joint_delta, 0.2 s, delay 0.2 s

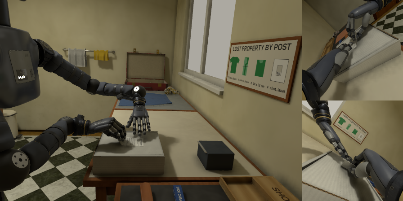R joints 35 22 -87 112 -49 -83 91, 484 13 101, 73 9 -67, 67 2 74, 0, tips 16 42 124, 21 52 126, 4 52 125, -12 48 121, -28 49 110. L joints 45 37 -50 81 95 -68 -63, 541 125 68, 1 -18 -98, -6 98 -18, 29, tips 56 -104 74, 27 -143 97, 4 -153 102, -17 -144 98, -40 -121 88. Torso joints 680. Base. Camera 556 -754 442, 5 97 -23, 100 -4 5

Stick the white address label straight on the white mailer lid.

R500501500497501502502500t499506498i499493497m500495498r500499499l500500500 L498491496498493506503499t500500500i500500500m500500500r500500500l500498497 B500500500
